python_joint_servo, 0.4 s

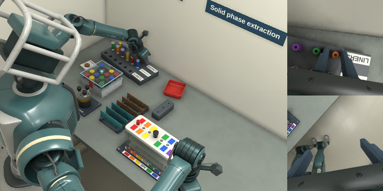R joints 102 77 -82 110 -80 108 -145, 381 -380 277, 0 0 -100, 0 -100 0, 110. L joints 85 58 -109 61 -96 44 35, 594 533 50, 42 18 -89, 41 -91 1, 28. Torso joints 443. Base. Camera 59 -855 1188, 27 68 -68, 95 -32 6
right.servo_j([1.785, 1.344, -1.431, 1.925, -1.403, 1.881, -2.532])
right.gripper.move(0.110)
left.servo_j([1.478, 1.016, -1.906, 1.063, -1.679, 0.771, 0.604])
left.gripper.move(0.028)
torso.move(0.443)
base.move(0.000, 0.000, 0.000)

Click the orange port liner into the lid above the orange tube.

left.gripper.move(0.000)
